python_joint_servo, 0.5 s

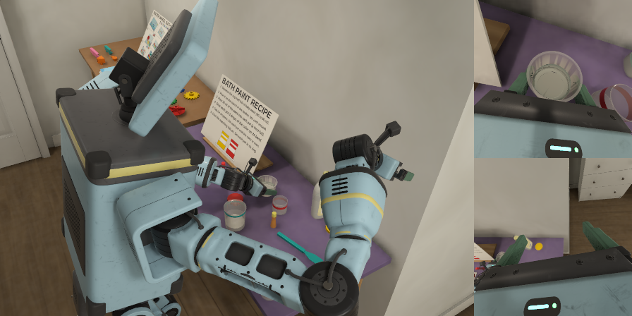R joints 106 66 -74 114 66 -63 -140, 559 -309 486, 80 17 -58, 21 -98 1, 110. L joints 37 27 -56 84 -18 -50 -106, 561 198 24, 82 6 -56, 7 -100 -1, 71. Torso joints 500. Base. Camera -165 -832 1127, 39 69 -61, 87 -49 0
right.servo_j([1.845, 1.158, -1.294, 1.984, 1.151, -1.097, -2.448])
right.gripper.move(0.110)
left.servo_j([0.646, 0.473, -0.978, 1.473, -0.308, -0.880, -1.857])
left.gripper.move(0.071)
torso.move(0.500)
base.move(0.000, 0.000, 0.000)

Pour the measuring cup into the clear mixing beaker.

left.servo_j([0.663, 0.506, -0.974, 1.569, -0.250, -0.950, -1.901])
left.gripper.move(0.070)
